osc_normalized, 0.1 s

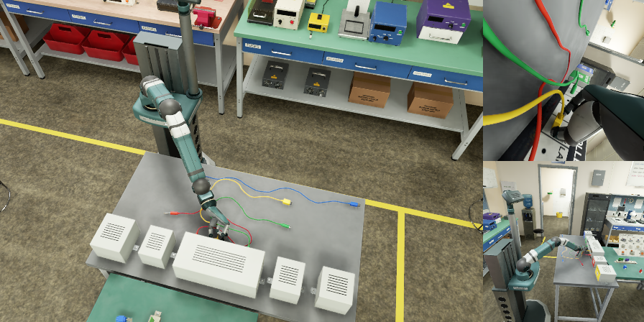R 699 546 905, 92 5 -39, -6 100 -3, 11, tips 16 29 124, 15 65 125, 7 45 62. Base. Camera 1359 838 2369, -59 -17 -79, -28 96 0

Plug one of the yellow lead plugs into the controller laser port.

[0.000, -0.002, -0.002, 0.000, 0.000, 0.000, 0.61, 0.000, -0.010, 0.000, -0.001, 0.007, 0.000, 0.000, -0.003, 0.019, 0.000, 0.000, 0.000]
